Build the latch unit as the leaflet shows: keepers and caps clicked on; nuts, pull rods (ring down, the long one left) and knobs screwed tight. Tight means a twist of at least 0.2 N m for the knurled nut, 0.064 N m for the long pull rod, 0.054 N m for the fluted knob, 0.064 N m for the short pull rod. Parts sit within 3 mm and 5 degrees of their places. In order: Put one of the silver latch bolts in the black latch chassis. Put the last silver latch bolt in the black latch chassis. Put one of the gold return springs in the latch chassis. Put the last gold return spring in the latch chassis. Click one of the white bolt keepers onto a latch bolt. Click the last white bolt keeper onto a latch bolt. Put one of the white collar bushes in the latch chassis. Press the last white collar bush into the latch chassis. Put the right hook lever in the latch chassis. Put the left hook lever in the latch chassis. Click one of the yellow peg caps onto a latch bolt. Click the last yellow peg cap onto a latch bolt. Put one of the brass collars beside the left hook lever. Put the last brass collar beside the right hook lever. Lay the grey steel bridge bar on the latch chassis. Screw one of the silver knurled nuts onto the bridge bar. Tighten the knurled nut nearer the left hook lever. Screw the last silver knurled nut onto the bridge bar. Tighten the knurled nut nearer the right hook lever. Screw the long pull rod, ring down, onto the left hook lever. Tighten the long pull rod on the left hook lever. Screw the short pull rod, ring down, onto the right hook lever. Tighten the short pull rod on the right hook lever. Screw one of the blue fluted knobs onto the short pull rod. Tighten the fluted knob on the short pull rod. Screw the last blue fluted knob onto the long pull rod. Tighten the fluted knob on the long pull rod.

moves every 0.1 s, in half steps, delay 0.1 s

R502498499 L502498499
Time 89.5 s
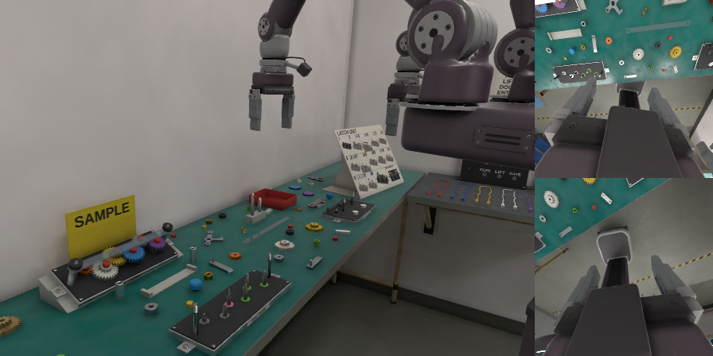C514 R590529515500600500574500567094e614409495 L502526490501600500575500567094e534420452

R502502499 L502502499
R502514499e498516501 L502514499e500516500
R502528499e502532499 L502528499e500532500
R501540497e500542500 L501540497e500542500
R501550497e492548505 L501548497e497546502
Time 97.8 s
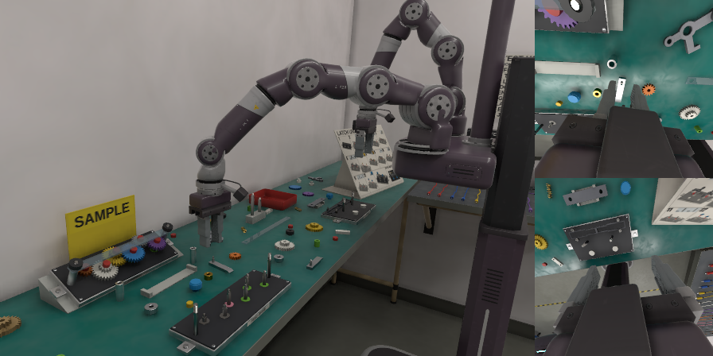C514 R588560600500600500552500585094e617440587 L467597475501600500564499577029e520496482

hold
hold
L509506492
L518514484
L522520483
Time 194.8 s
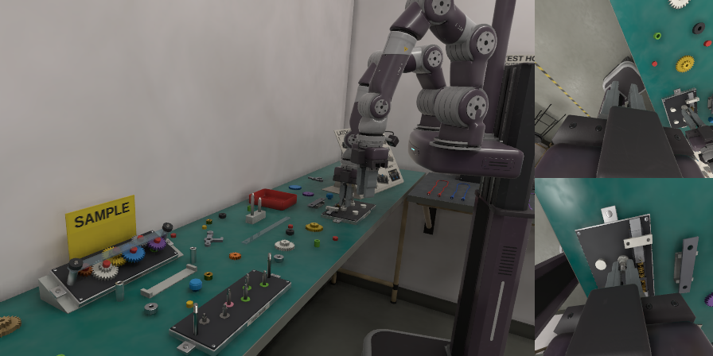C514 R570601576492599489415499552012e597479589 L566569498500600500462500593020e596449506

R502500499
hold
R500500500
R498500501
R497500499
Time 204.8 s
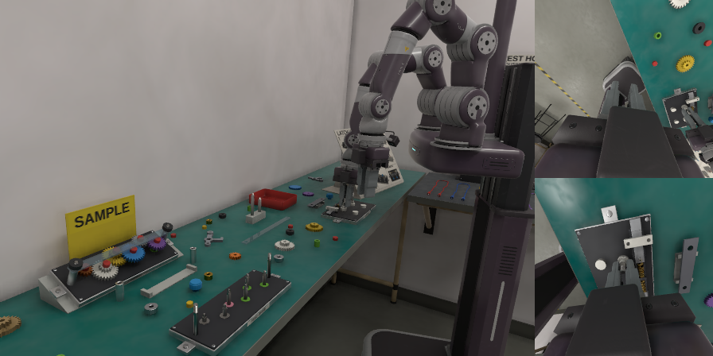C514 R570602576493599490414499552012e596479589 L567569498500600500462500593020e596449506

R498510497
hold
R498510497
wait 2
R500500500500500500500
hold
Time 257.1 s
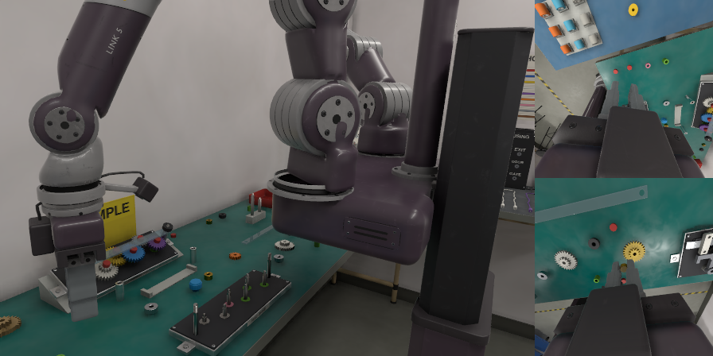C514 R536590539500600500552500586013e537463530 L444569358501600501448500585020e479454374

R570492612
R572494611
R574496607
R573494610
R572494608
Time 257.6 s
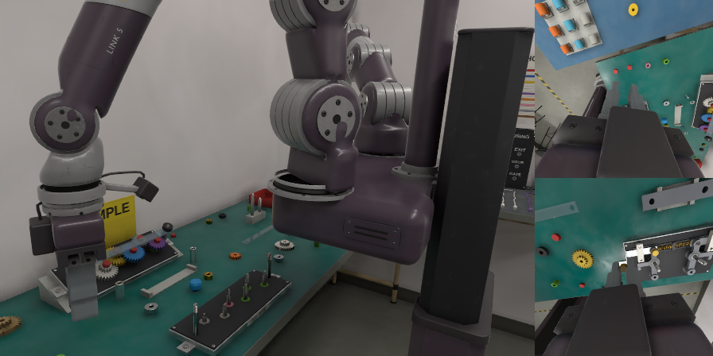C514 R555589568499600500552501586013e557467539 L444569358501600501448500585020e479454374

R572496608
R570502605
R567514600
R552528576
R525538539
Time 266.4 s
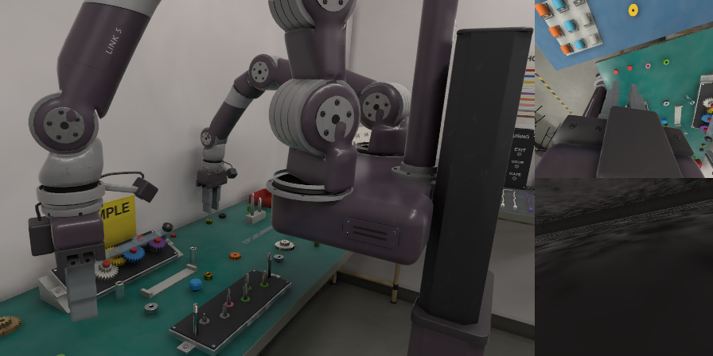C514 R456598544495600503552500586027e500492515 L444569358501600500448500585020e479453374

R499536498
R499540498
R500534500
R502526499
R503518498
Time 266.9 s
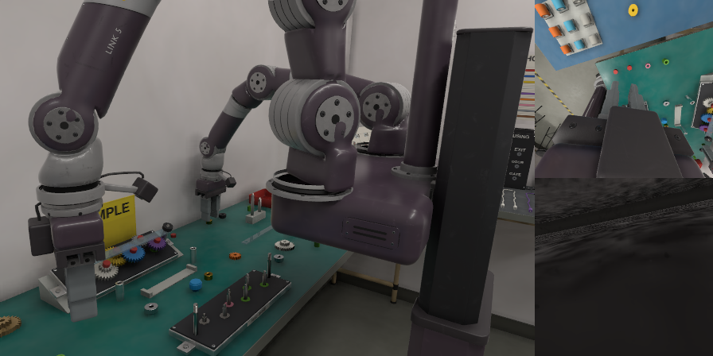C514 R456606544495600503552500586033e499499515 L444569358501600500448500585020e479453374

R503508501
hold
hold
R502498499
R502498499500500500494
hold
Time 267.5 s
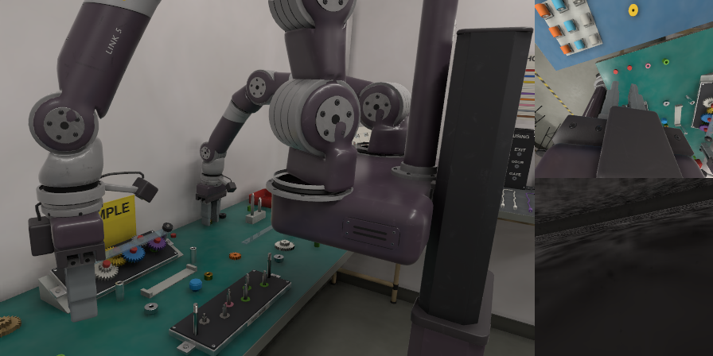C514 R456609544495600503552500586033e499501516 L444569358501600500448500585020e479453374

R503498501500500500494
hold
R503498501500500500494
hold
R502496499
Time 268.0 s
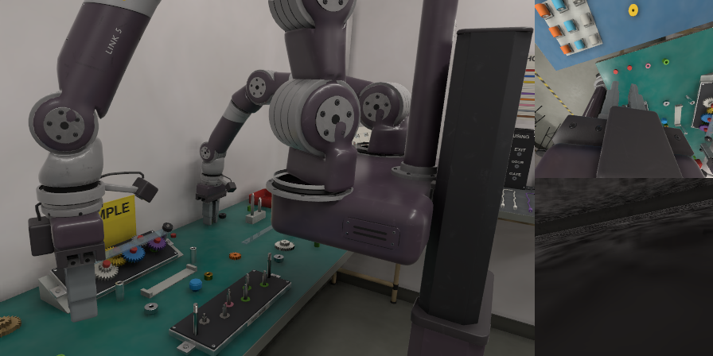C514 R456609544496600503552500586019e499501516 L444569358501600500448500585020e479453374

R502484499
R502466499499500503494
R501448502
R506434506500502500500
R532428527499508498500
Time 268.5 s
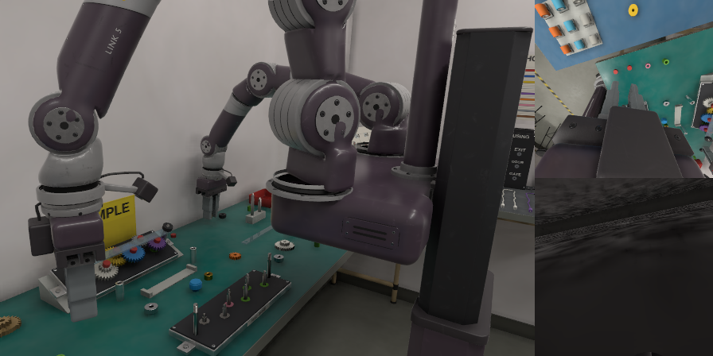C514 R456602544494600503552500586019e500495515 L444569358501600500448500585020e479453374

R561430551499514498500
R584454572499516498500
R597478583499516498500
R604492583499518498500
R608496578502518499500
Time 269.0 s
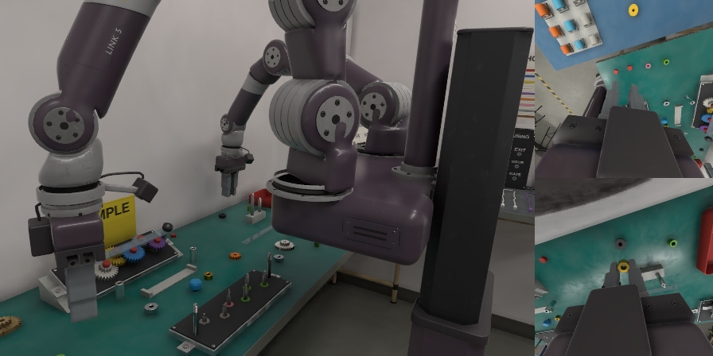C514 R469589556495600503560501580019e511481523 L444569358501600501448500585020e479453374

R615496564502518499500
R625496546501518497500
R630494528501518497500
R632496512502518499500
R632496505500518500500
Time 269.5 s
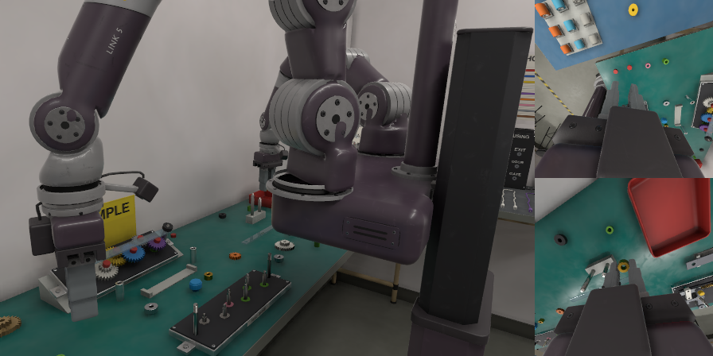C514 R503588573496600504573500568019e528476534 L444569358501600501448500585020e479453374

R633496502499518498500
R634498501499518498500
R633498500501516497500
R633498500501516497500
R631498501501518497500
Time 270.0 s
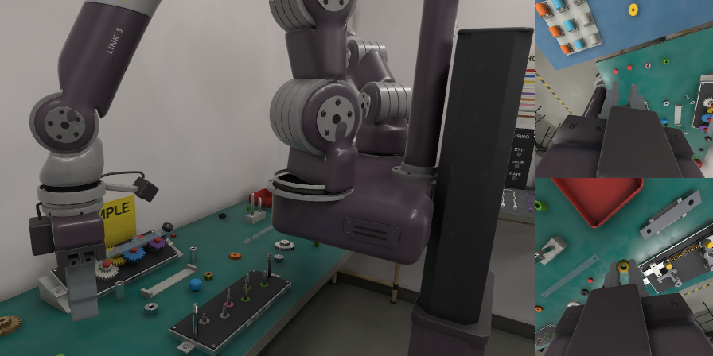C514 R539587574496600505583501555019e549469538 L444569358501600500448500585020e479454374

R623502499499518498500
R607508500499514498500
R575516499501510497500
R540520500501506497500
R516514499
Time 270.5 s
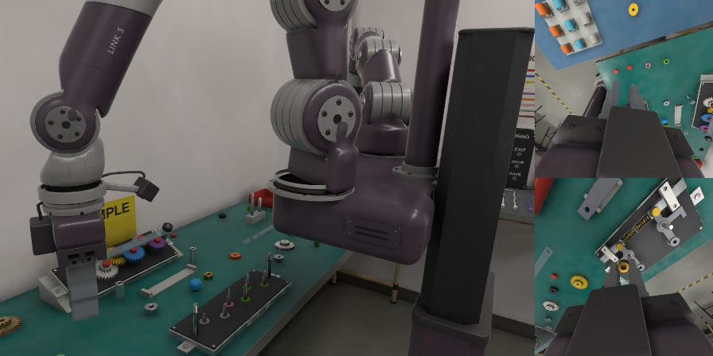C514 R567588574497600505590501544019e568470540 L444569358501600501448500585020e479454374

hold
hold
hold
hold
hold
hold
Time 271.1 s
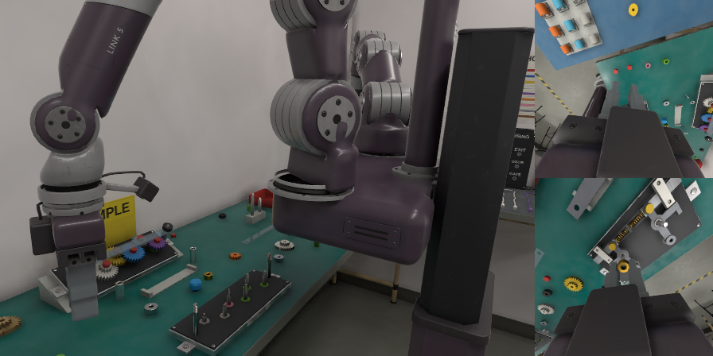C514 R570591574498600505591500542019e569471540 L444569358501600500448500585020e479454374

hold
R499498498
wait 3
R501500497500500500490
R501504497
R501506497
R502506499
R500506500
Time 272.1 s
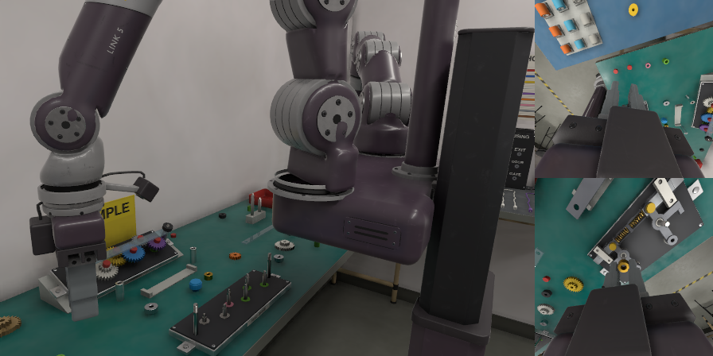C514 R570592574498600505591500542019e569472541 L444569358501600500448500585020e479454374

R500504500
R502502499
R502502499
R499504498
R499508498
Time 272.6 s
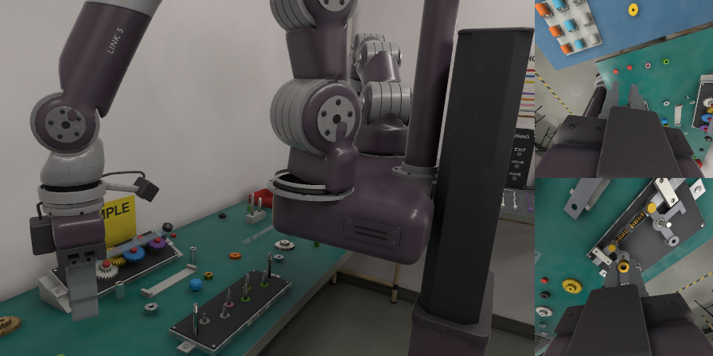C514 R570593574498600505591500542019e569473541 L444569358501600500448500585020e479454374

R502510499
R502510499
R502508499
R501508497
R501506497
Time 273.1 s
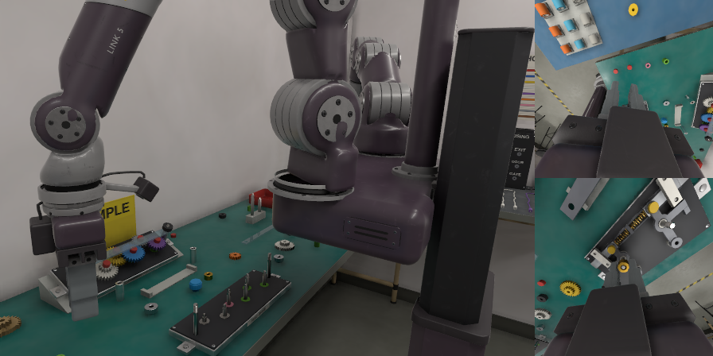C514 R570596574498600505591500542019e569475542 L444569358501600500448500585020e479454374

hold
R502502499
R502506499
R502508499
R501508497
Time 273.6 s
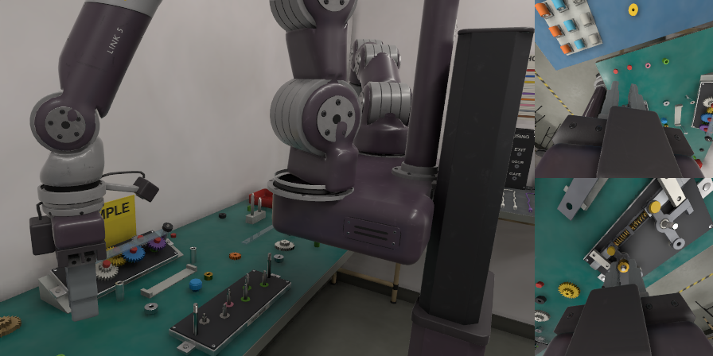C514 R570598574498600505591500542019e570477543 L444569358501600500448500585020e479454374

R501510497
R501510497
R502506499
R502504499
hold
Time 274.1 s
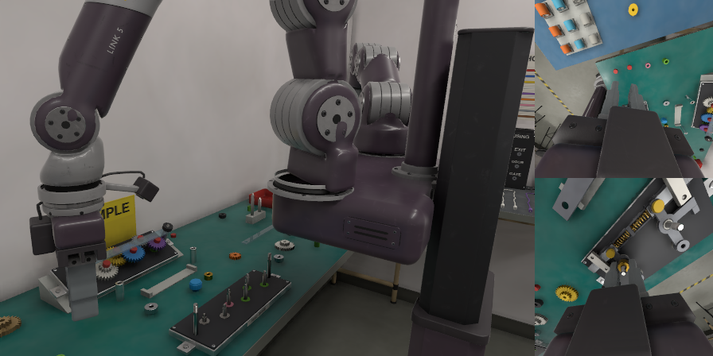C514 R570601574498600505591500542019e570479544 L444569358501600500448500585020e479454374

hold
hold
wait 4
R501498497500500500515
R501498497500500500514
hold
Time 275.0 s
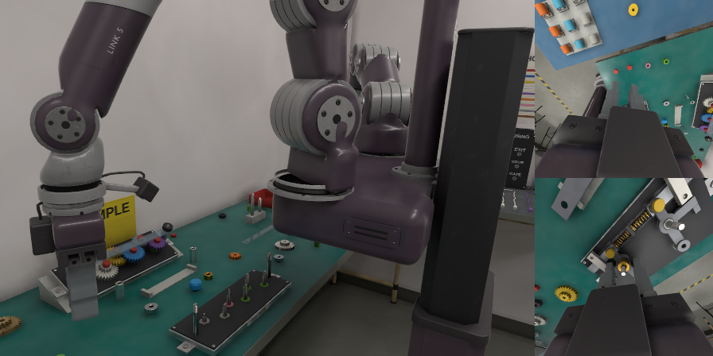C514 R570601574498600505591500542033e570479544 L444569358501600500448500585020e479454374

R500498500
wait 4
R502488499
R501456497
R488434489
R456444462500498500500
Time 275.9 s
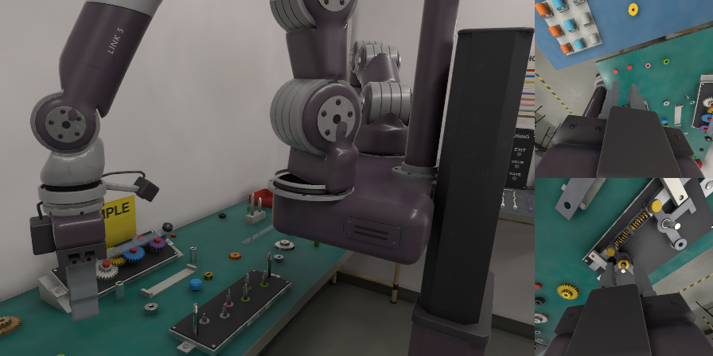C514 R570597574498600506591499542033e569476543 L444569358501600500448500585020e479454374

R425466436498494501500
R410486423497492499500
R405498419497492499500
R403502417497492499500
R405502419497492499500
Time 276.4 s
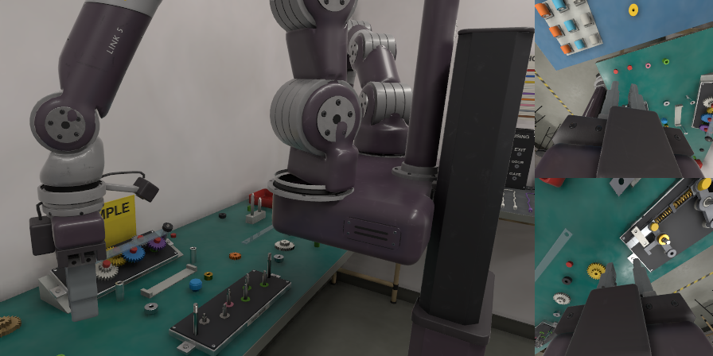C514 R551589558498600505588499547033e555465535 L444569358501600500448500585020e479454374

R405500419498492501500
R405500419498492501500
R403500420497494499500
R402500423497494499500
R404498422499492498500
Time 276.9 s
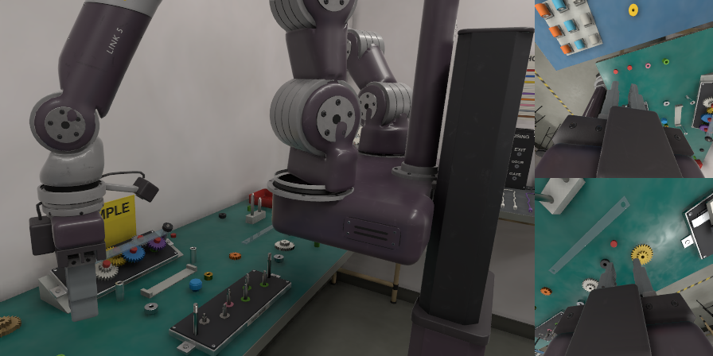C514 R525590536498600504585500553033e531464526 L444569358501600500448500585020e479453374

R408498417497492499500
R412498412498492501500
R417498406498492501500
R423496402498492501500
R426498400498492501500e460502409
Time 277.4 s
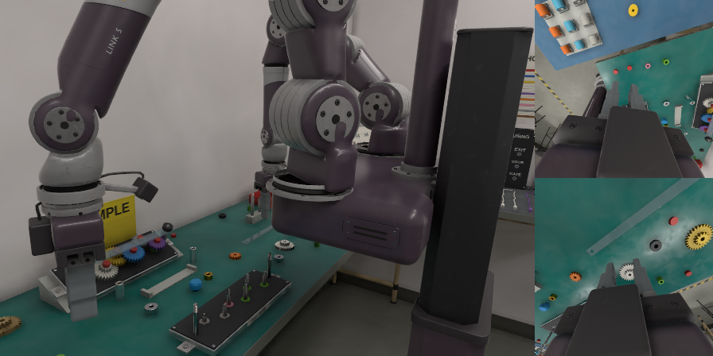C514 R502592512499600503581499558033e509465506 L444569358501600500448500585020e479453374

R426498397496492500500
R422498386496492500500e539526384 Le497498499
R424498390497492499500
R430498388498492494500e541534402 Le506506501
R419504379499492491500
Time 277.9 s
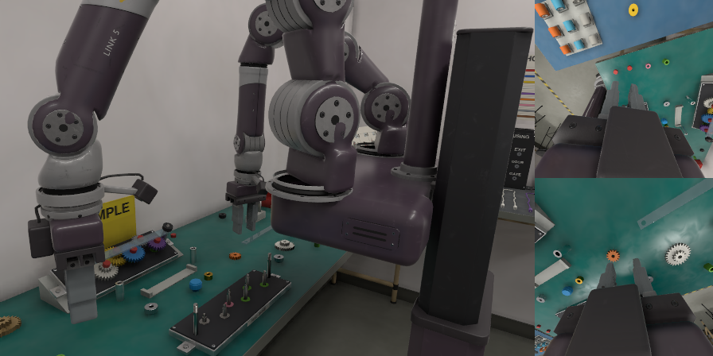C514 R485592486496600501577503563033e499466484 L444569358501600501448500585020e478453373

R427506390503492491500
R432506406503492498500
R456520424
R477524460497498502500
R493524485
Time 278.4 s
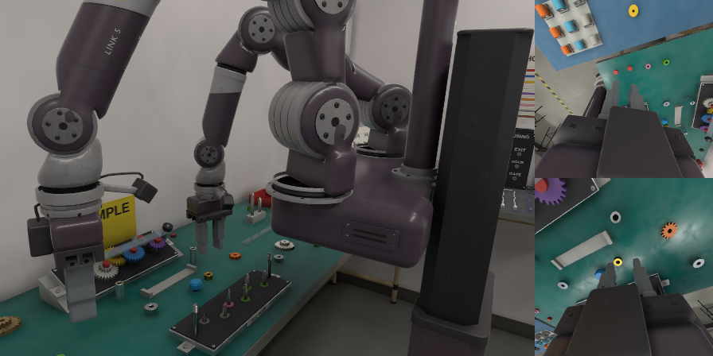C514 R467595459500600501573499568033e494474462 L444569358501600501448500585020e479453374

R501514497
hold
hold
hold
hold
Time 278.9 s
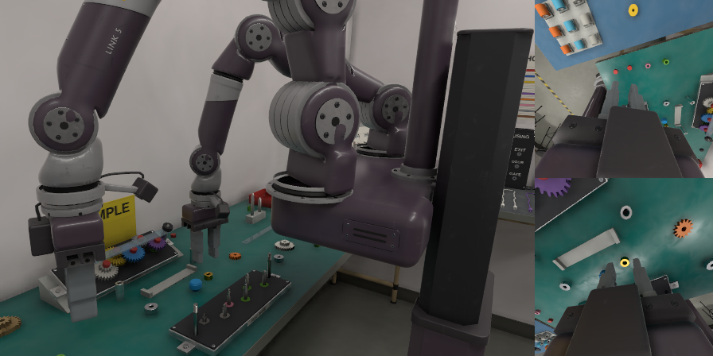C514 R466598457500600500573500569033e493477461 L444569358501600501448500585020e479453374

hold
R504498502
hold
hold
R509518492500498500500
R515538483
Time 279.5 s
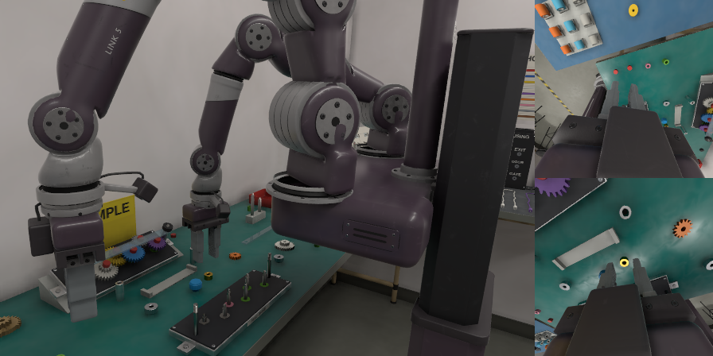C514 R466598457499600500573501569033e493477461 L444569358501600501448500585020e479453374

R513540487
R505532497
R503526501
R503518501
R501508502
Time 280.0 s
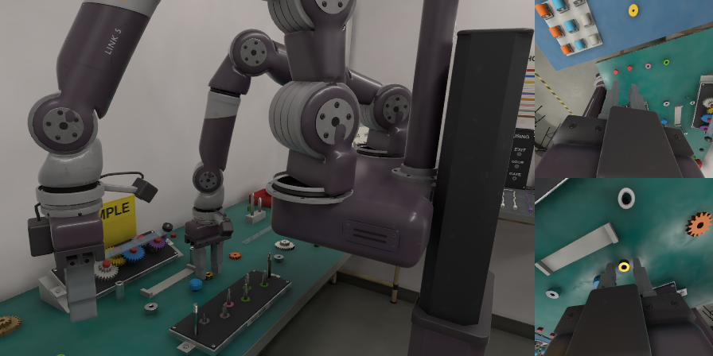C514 R468608455500600500572500569033e490485459 L444569358501600501448500585020e479453374

R503502501
hold
hold
R503498501500500500494
hold
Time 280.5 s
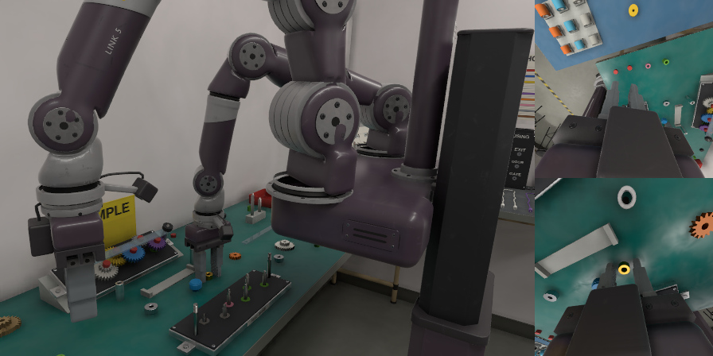C514 R468609455500600500572500569033e490486459 L444569358501600501448500585020e479453374

hold
R503498501500500500494
hold
R501498502501500502494
hold
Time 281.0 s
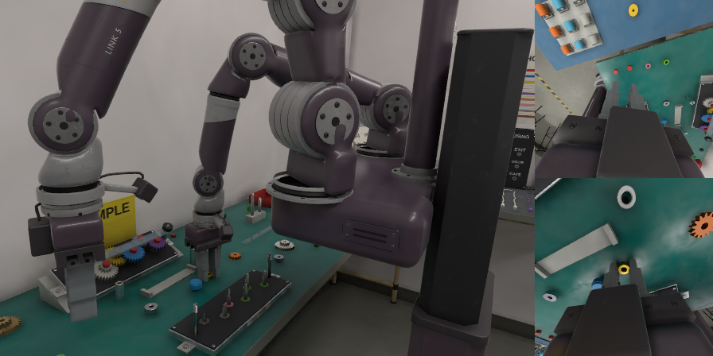C514 R468609455500600500572500569019e490486459 L444569358501600501448500585020e479453374

hold
R503492501
R503454501500500500494
R507418507
R534424538499498498500
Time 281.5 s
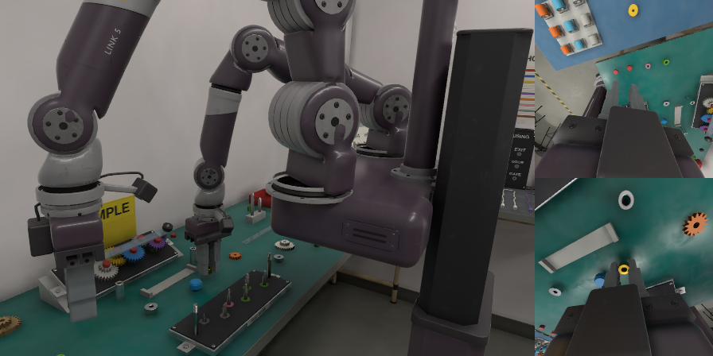C514 R468603455499600500572501569019e491482459 L444569358501600501448500585020e479453374

R562450574499496498500
R578474595500494500500
R581486600502494499500
R580492594501496497500
R574494588501496497500
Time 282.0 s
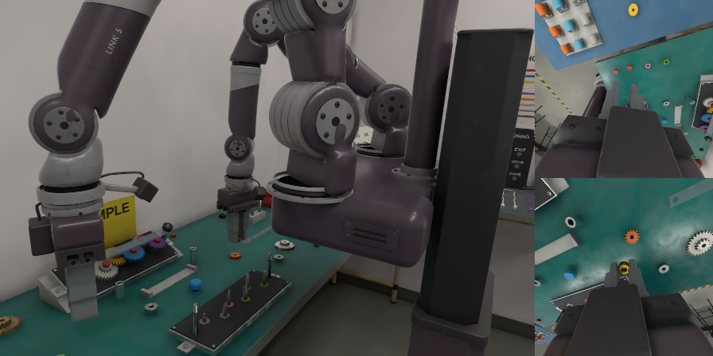C514 R485593476499600500569501572019e497467474 L444569358501600501448500585020e479453374

R574492588500496500500
R575490594500494500500
R580492601502494499500
R582494602502496499500
R584494600502496499500
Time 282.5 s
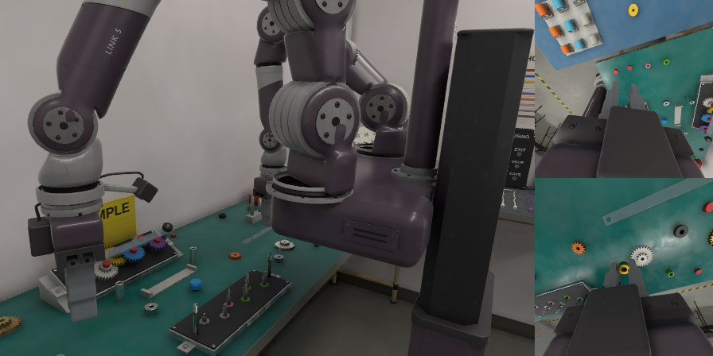C514 R505592501499600499566501576019e505465499 L444569358501600501448500585020e479454374

R584494600502494499500
R583494599503494498500
R584492600503496498500
R581492600502496499500
R582494602502494499500
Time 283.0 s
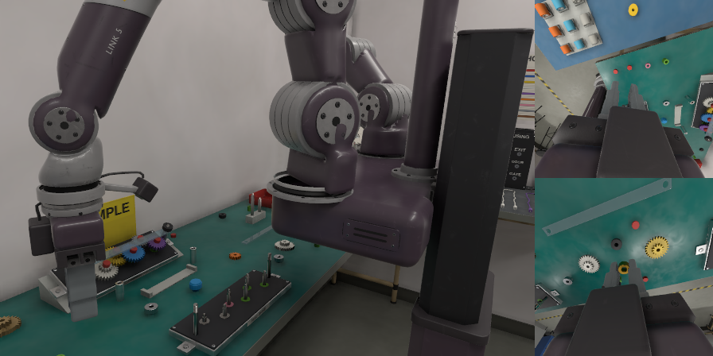C514 R528590529499600499562501579019e527463524 L444569358501600501448500585020e479454374

R581494600502494499500
R579490604502496499500
R580488608501496502500
R583490606501494502500
R585494602502494499500
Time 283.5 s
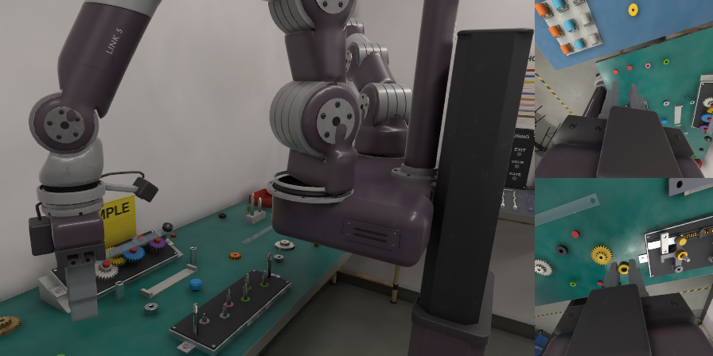C514 R549589556499600499558501582019e552464536 L444569358501600501448500585020e479454374

R584494600502496496500
R585494602503496498500
R584494600502494499500
R578498595502494499500
R571502587503496498500
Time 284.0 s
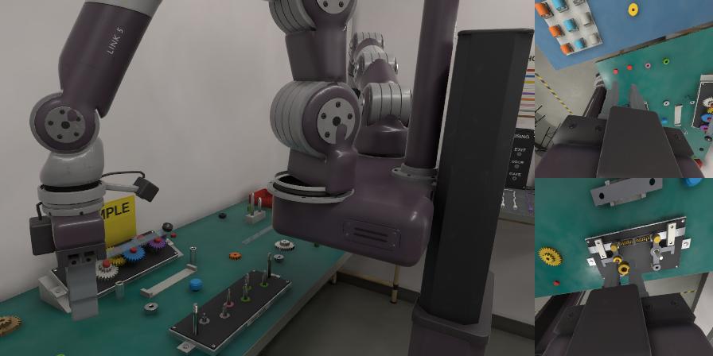C514 R569588580499600499554501584019e568472543 L444569358501600501448500585020e479454374

R553510563
R532518534502498499500
R513514513
R505504504
hold
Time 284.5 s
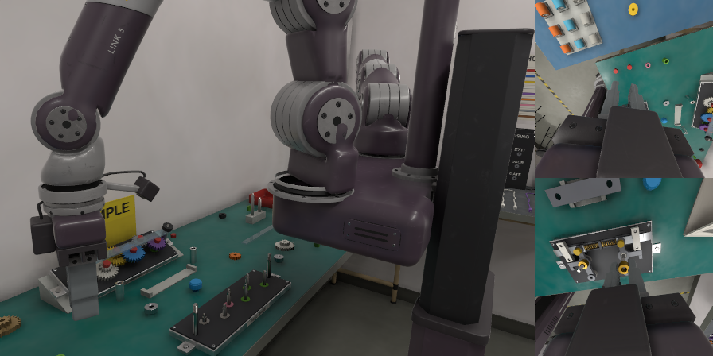C514 R581591594500600500552500586019e575483547 L444569358501600500448500585020e479454374

hold
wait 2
R499498498
R498498497
hold
hold
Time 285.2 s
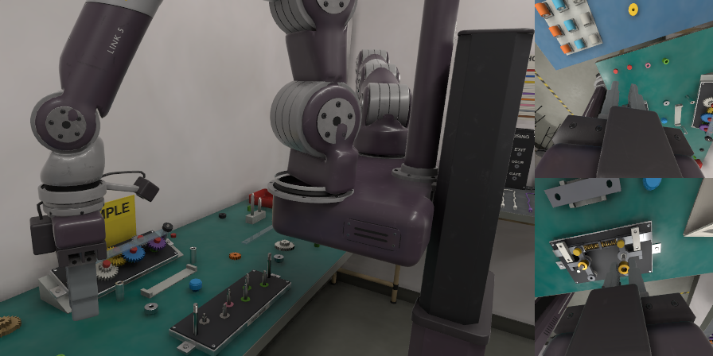C514 R581591594500600500552500586019e575483547 L444569358501600500448500585020e479454374

R501498497500500500490
R501500497
R501504497
R499504498
R500504500
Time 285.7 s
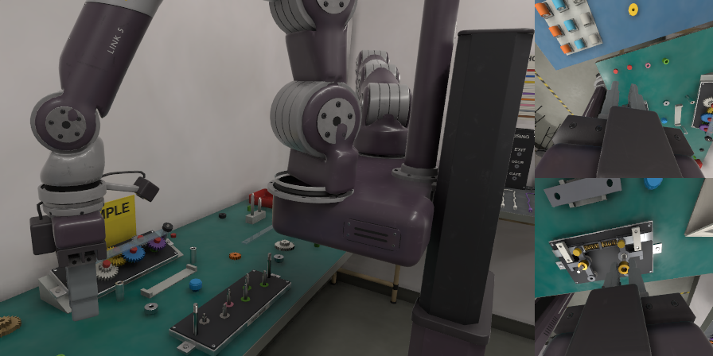C514 R581592594500600500552500586019e575483547 L444569358501600500448500585020e479454374

R502504499
R501504497
R501502497
R501502497
R499504498
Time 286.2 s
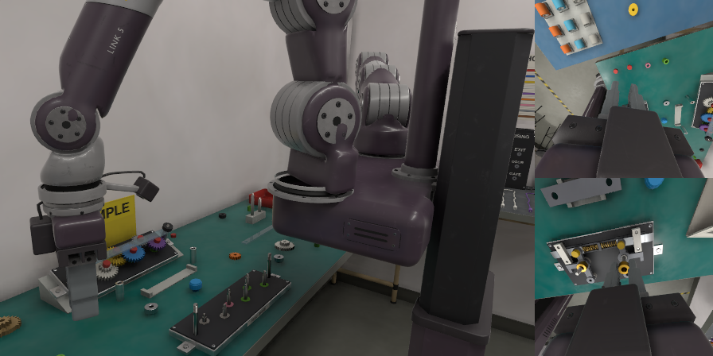C514 R581593594500600500552500586019e575485548 L444569358501600500448500585020e479454374

R499506498
R502508499
R502510499
R501510497
R499508498
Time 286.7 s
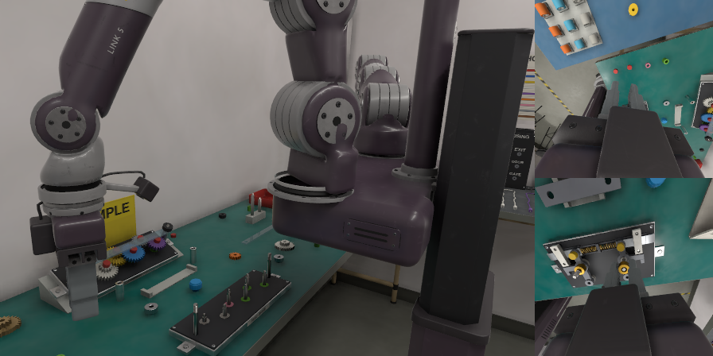C514 R581596594500600500552500586019e575487548 L444569358501600500448500585020e479454374

R499504498
R501502497
R501502497
R500504500
R500508500
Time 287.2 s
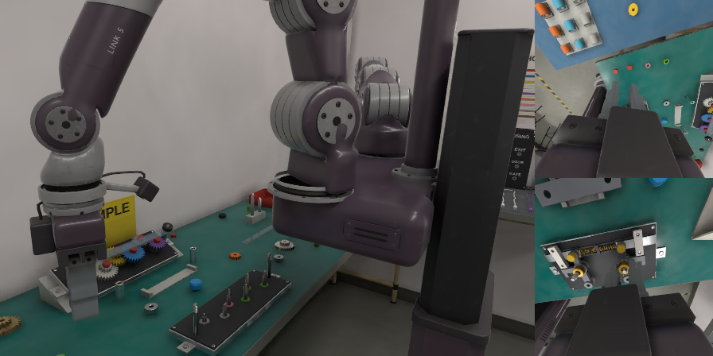C514 R581598594500600500552500586019e575488548 L444569358501600500448500585020e479454374

R501510497
R501508497
R500508500
R500506500
R501502497
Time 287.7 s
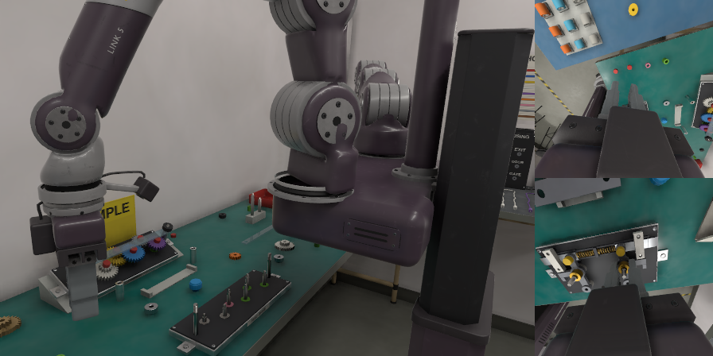C514 R581601594500600500552500586019e575491549 L444569358501600500448500585020e479454374

R501500497
hold
hold
R499500498500500500518
hold
hold
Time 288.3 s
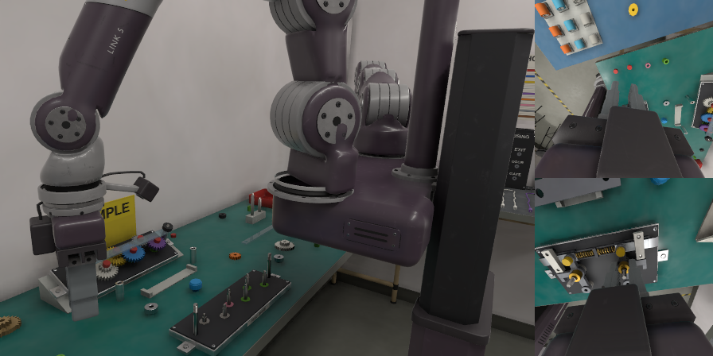C514 R581601594500600500552500586033e575491549 L444569358501600500448500585020e479454374

hold
R502478499
R502444499
R487432501500522500500
R460452509500560500500
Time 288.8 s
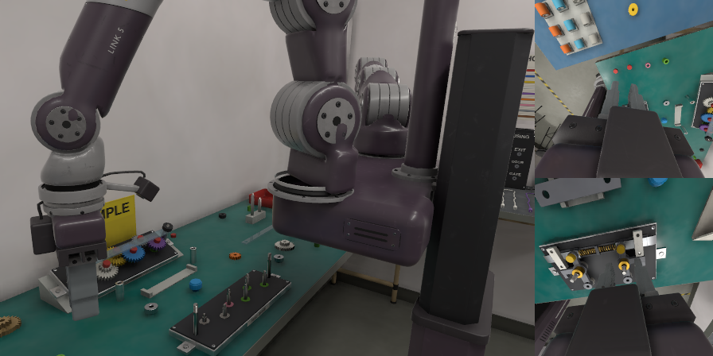C514 R581596594500600500552500586037e575487548 L444569358501600500448500585020e479454374

R442476516500586500500
R434494519500594500500
R431504518500596500500
R431508518501596502500
R433510517501596502500
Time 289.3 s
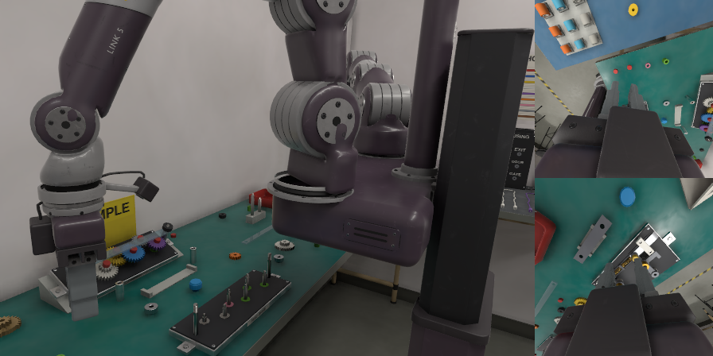C514 R566590599501600500596499528037e566485548 L444569358501600500448500585020e479454374

R434514516501596502500
R445520514501584502500
R468528509501556502500
R487526501500530500500
hold
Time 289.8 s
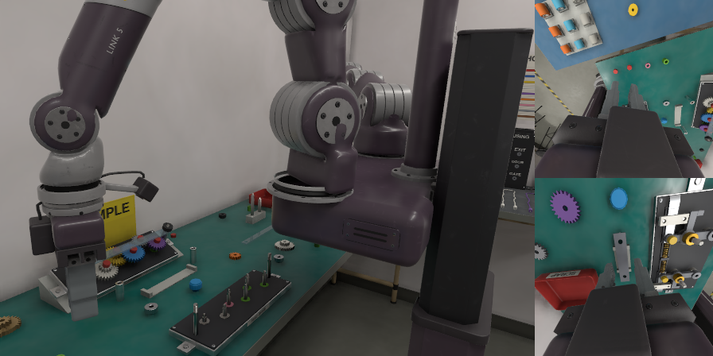C514 R551595603500600500588500453037e557493550 L444569358501600500448500585020e479454374

R502500499
hold
R502498499501500502500
hold
hold
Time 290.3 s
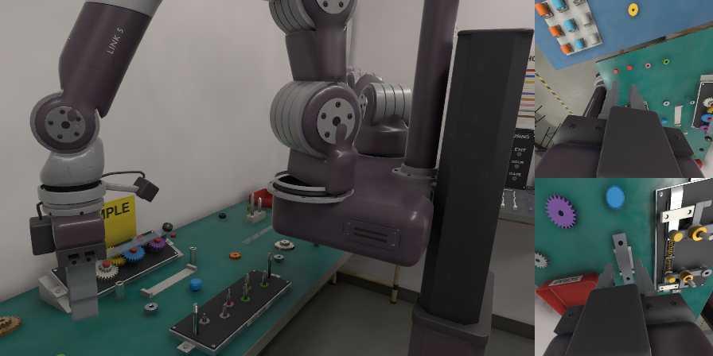C514 R550597603500600500585500448037e557495550 L444569358501600500448500585020e479454374

R494516487
R489536479
R493544485
R498540494
R501524497
